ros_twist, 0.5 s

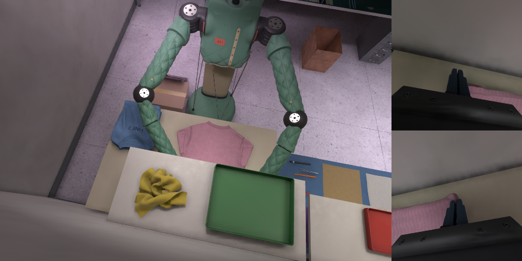R 1111 -133 70, 76 0 -65, 0 -100 0, 4. L 1168 286 72, 76 -1 -65, 0 -100 0, 2. Camera 1159 -45 1434, -38 -3 -93, -18 98 4

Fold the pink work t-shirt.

right_twist: {linear: {x: -0.001, y: -0.005, z: 0.006}, angular: {x: 0.00, y: -0.03, z: 0.00}}
right_gripper: {position: 0.000}
left_twist: {linear: {x: 0.001, y: 0.003, z: 0.005}, angular: {x: -0.01, y: 0.00, z: 0.01}}
left_gripper: {position: 0.000}
